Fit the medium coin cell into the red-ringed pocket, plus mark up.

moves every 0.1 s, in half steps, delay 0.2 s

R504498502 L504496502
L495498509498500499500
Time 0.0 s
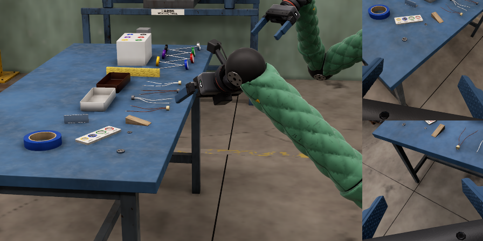C519 R575595765435561454445504583110e652648871 L516602608455553572588511546110e635654549

L484502519496498498500
L469506534496496495500
L454510546493496492500
L439512561489494490500
L429514572488494489500
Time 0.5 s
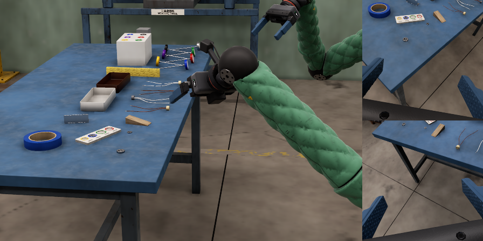C519 R576595765436561454445504583110e652648871 L511604613456556570587510547110e632652549

L424518578488492489500e408474538
L422520577488492489495e403484553
L425520576488492489500
L424520578488492489490
R504496502 L423522580486492488500
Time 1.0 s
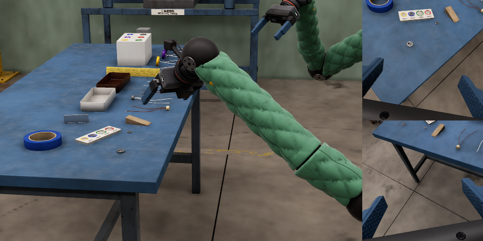C519 R575595765436561454445504583110e652648871 L492609631458567561586506551110e613644555

L421522579486492488496
L422522577488492489500
L425524576488492489495
L424528578486492488500
L425528576486494488495
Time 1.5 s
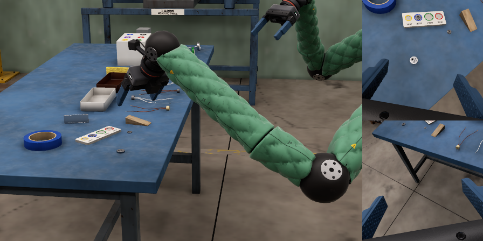C519 R575595765436561454445504583110e652648871 L471616650463578550583503556091e590640573

L424530578488494489500
L425532576488492489495
L428534573488492489500
L427538572486492488500
L434540567488492489500e443458601
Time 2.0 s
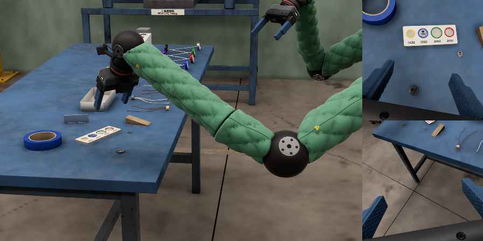C519 R575595765436561454445504583110e652648870 L451625670470587539579501561081e571634596

L442540560488494492500
L454536546490494493500
L466534534494496495500
L479526523
L488520514
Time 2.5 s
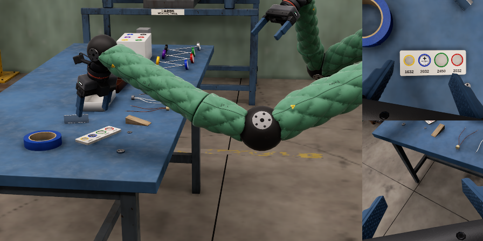C519 R576595765436561454445504583110e652648871 L435637685477593528576499565081e558624621

L495508506
L499502502
hold
hold
hold
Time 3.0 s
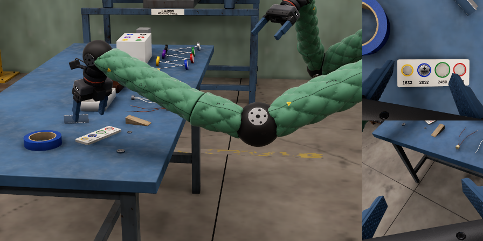C519 R576595765436561454445504583110e652648871 L433640688477593528576500565081e558624624

L503496499
hold
L504494497
L504492497
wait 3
L503508504500500500460
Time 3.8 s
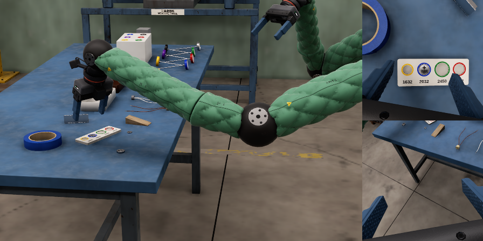C519 R576595765436561454444504583110e652648871 L433639688476593528576500565081e558624624

L504520509500500500460
L504536513500502500460
L503542511500502500460
L503542508500502500471
L504538505
L504528502
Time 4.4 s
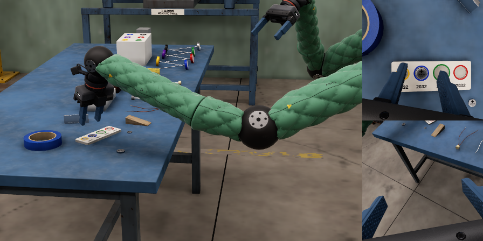C519 R576595765436561454445504583110e652648871 L434647690477593528576500565041e559628625

L503520499
L503514499e496498512
L503512499
L501510498
L503508499
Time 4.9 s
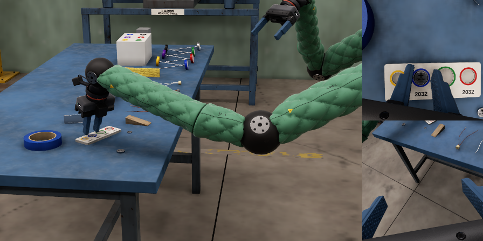C519 R576595765436561454445504583110e652648871 L434654691477593528577500564026e560630625

hold
hold
hold
L503504499498500499497
hold
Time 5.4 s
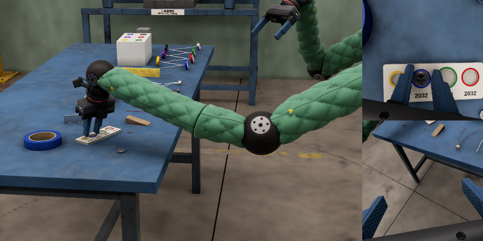C519 R576595765436561454445504583110e652648871 L434655691477593528577500564026e560631625

hold
L501504498500500500497
hold
L503504499500500500497
hold
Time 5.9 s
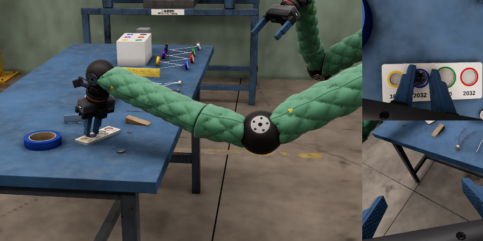C519 R576595765436561454445504583110e652648871 L434655691477593527577500564021e560631625

hold
L501500498
L501490498
L504480502
L509470509
L517468520500502500500
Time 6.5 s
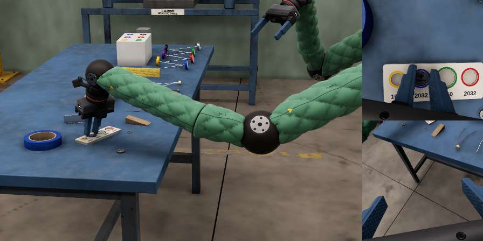C519 R575595765436561454445505583110e652648871 L434655691477593527577500564019e560630626

L526470532500504500500
L532478543500506500500
L534492547
L533502546500504500500e501510521
L527512539502504501500e501510516
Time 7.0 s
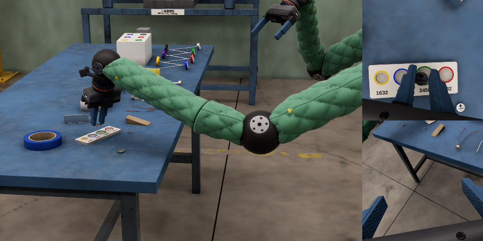C519 R576595765436561454445504583110e652648871 L439648698478593528578500562019e560631626

L520512526
L515514514
L508510506
hold
hold
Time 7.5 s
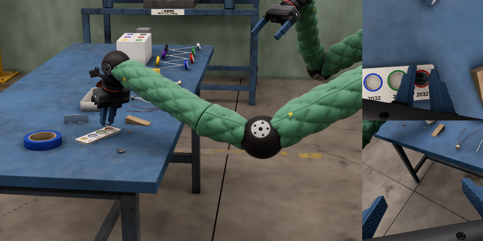C519 R576595765436561454444504583110e652648871 L444652706478593528579500561019e561634627

hold
L505500496
L507506495
L505508494
L504504497
L503502499
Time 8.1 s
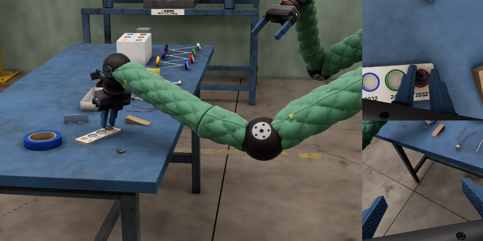C519 R576595765436561454445504583110e652648871 L445654706478593528579500561019e562636627

L503502499
L501500498
hold
hold
hold
hold
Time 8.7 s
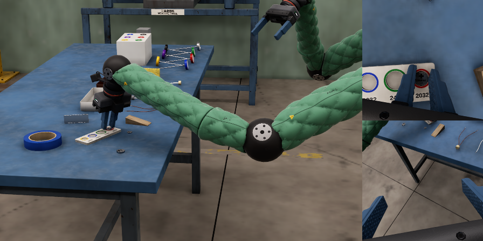C519 R576595765436561454444504583110e652648871 L445655705478593529579500561019e562636627

L503498499500500500507
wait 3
L501494498
L501486498
L504470497500500500509
L508452493
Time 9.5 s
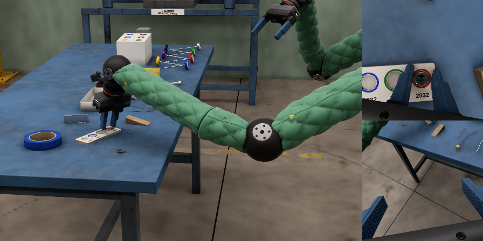C519 R576595765436561454445504583110e652648871 L445655706478593528579500561026e562636627

L513432484500500500522
L520416474
L525414468500500500514e490470479
L528420463
L525436465
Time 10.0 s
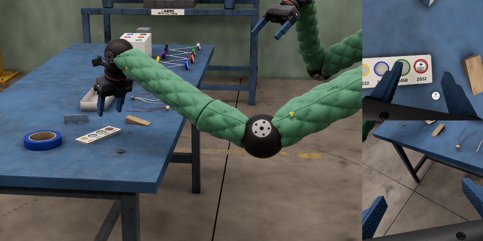C519 R576595765436561454444504583110e652648871 L448640702478593528579500561068e561633624

L520452474
L513472484
hold
L504496497
hold
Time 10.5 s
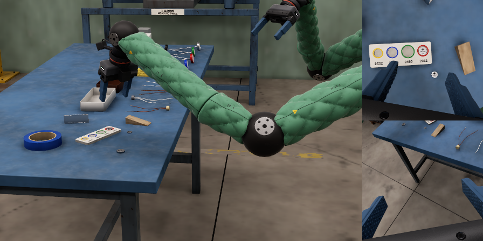C519 R576595765436561454445504583110e652648871 L452628696478593528579500561070e561629617

hold
hold
hold
hold
hold
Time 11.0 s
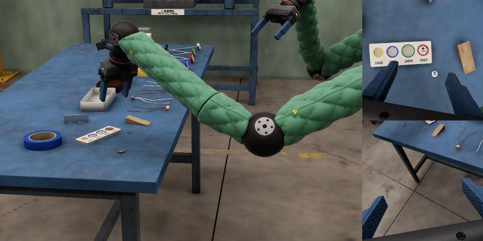C519 R576595765436561454444504583110e652648871 L452628695478593528579500561070e561629617

hold
hold
hold
hold
hold
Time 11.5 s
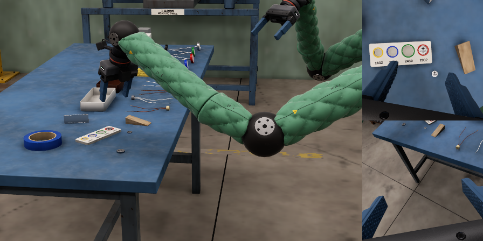C519 R576595765436561454444504583110e652648870 L452628695478593528579500561070e561629617

done
